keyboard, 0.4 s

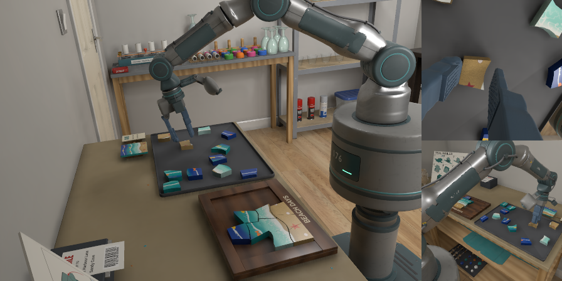R -112 465 1141, 24 97 6, 94 -25 24, 39. Base. Camera 515, -3 40 92, 100 8 0

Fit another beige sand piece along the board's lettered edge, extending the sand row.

> f3
